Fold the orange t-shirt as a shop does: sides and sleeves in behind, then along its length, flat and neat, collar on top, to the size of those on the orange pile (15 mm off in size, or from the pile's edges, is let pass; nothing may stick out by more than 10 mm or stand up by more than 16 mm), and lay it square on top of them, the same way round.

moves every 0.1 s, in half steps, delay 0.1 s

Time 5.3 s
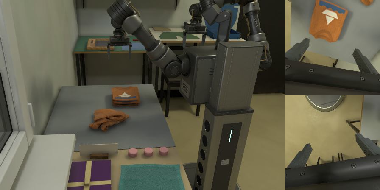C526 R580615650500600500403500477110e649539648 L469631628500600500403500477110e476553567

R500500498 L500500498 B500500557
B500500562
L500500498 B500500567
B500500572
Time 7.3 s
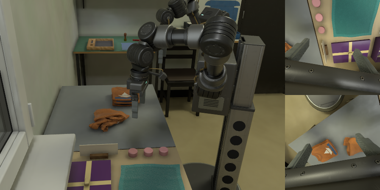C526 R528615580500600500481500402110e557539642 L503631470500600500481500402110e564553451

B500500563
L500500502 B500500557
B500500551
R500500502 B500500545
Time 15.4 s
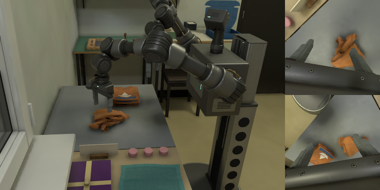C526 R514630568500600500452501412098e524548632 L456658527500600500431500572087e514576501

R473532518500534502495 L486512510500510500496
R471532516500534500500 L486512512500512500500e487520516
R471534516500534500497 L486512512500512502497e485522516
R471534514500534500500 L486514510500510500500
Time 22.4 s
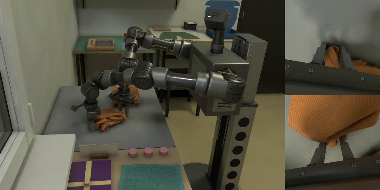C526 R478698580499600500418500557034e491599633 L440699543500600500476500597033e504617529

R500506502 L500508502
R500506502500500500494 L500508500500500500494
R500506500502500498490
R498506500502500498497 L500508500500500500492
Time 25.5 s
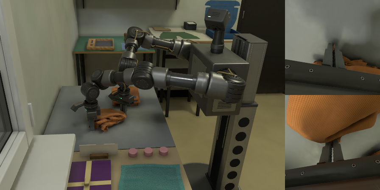C526 R478698580500600500418500557005e491600633 L440699543500600500476500597003e504617529

hold
hold
hold
hold
hold
hold
L498506502
hold
L498508502
hold
hold
hold
hold
hold
hold
hold
L498506500
hold
L498508500
hold
hold
hold
hold
hold
hold
hold
L498506502
hold
L498508502
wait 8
L498506500
hold
L498508500
hold
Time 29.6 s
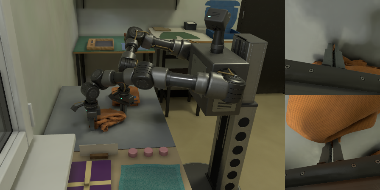C526 R478698580500600500418500557005e491600633 L440699543500600500476500597003e504617529

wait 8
R500506502 L498506502
R500498502500498500500 L500496500500498500500
R499486504500496500500 L502482500500494500500
R501470504500492498500 L506464499500488500500
R505456507500488498500 L511450496500484500500
R505450509500488500500 L515446492500478500500
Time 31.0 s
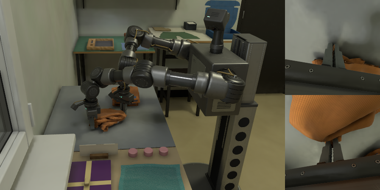C526 R478694581500600500416500554005e492595635 L440694543500600500470500596003e504611527

R502450511500488500500 L520446491500474500500
R502456512500486500500 L522454489500472500500
R502458512500486500500 L522458489500472500500
R502460512500488500500 L524462488500472498500
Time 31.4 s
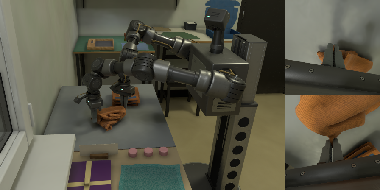C526 R479684584500600500411500545005e494588638 L444683541499600500453500588003e505601520

R502462512500488500500 L525462486500472498500
R502464514500488500500 L527464486500472500500
R502462512502488500500 L526464488500472500500
R502460512502488500500 L529462486500472500500e513460459
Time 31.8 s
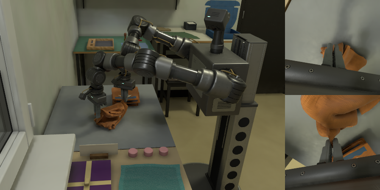C526 R479676586500600500407500537005e496583642 L449676539499600500437500577003e506594511

R504460513500486500500 L529460484500472498500e516458462
R504462515500486498500 L531460485500472498500e516462464
R501462516500486498500 L532462487500472500500e518460462
R499464516500486500500 L535464485500472500500e522456461
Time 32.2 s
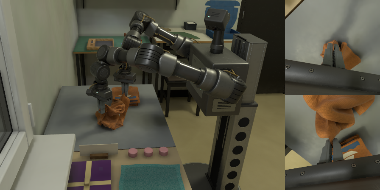C526 R480667589500600500404500528005e500577645 L455667536500600500422500563003e509585503

R502464514500484500500 L535464483500472498500e524458465
R502462514500484500500 L537464484500472498500e522466463
R501462516500484500500 L537464484500472500500e524464463
R501462516500486500500 L539462482500472500500e528460464
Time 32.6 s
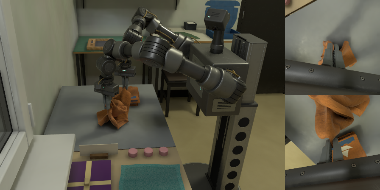C526 R480660592500600500401500517005e503571648 L463660532500600500411500546003e514577495

R501462516500486500500 L541460482500472498500e530462466
R501460516500486500500 L541458484500472498500e531462471
R501458516500486500500 L541456484500472500500e533460473
R500454514500486500500 L541454484500472500500e533464471
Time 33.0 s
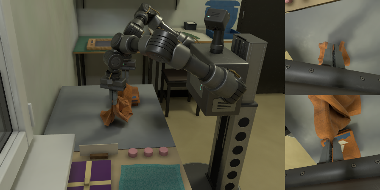C526 R480652595500600500400500508005e506568650 L470652529500600500404500529003e519571490

R500450514500486500500 L541452484500472498500e538460476
R500450514500488500500 L541450484500472498500e542456480
R499448516500488500500e530466503 L543448485500472500500e544458479
R500452514502490500500e535462497 L540452488500476500500e541462482
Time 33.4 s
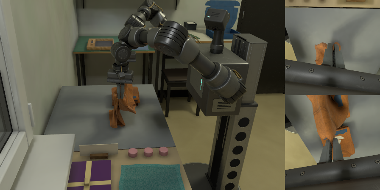C526 R480642598500600500400500498005e511562653 L479642526500600500400500509003e527562485

R500456510502490500500e536460492 L536456490500480498500e540464488
R499466508e527470494 L528466490500484498500e532472493
R499476506500496500500e518484499 L519476493500488500500
R499488504e508494501 L509488497
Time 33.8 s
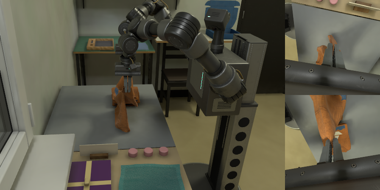C526 R480633601500600500400500491005e518554652 L487633523500600500400500493003e536554481

R500496502500498500500e502498500 L502496500500498500500
hold
hold
R500500500
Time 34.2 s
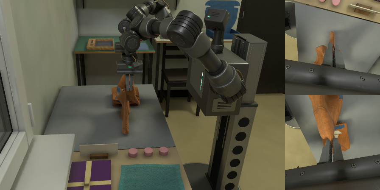C526 R480632601500600500401500490005e518554652 L487632523500600500400500491003e536554481

hold
hold
hold
R500496500 L500496500
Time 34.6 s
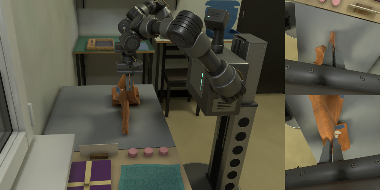C526 R480632601500600500401500490005e518554652 L487632523500600500400500491003e536554481

R500486500e500484500 L500486500e500486500
R502470500e500470500 L500470500e500470500
R502458500e500458500 L500458500e500458500
R502450500e502454498 L502448500e502454502
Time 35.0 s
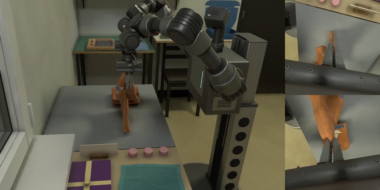C526 R480627601500600500401500490005e519548652 L487628523500600500400500491003e536549481

R500446500e505452497 L502446500e504452503
R500452500e502454498 L500452500e502454502
R500456500e500456500 L500456500e500456500
R500458500e498458500 L500458500e498458500
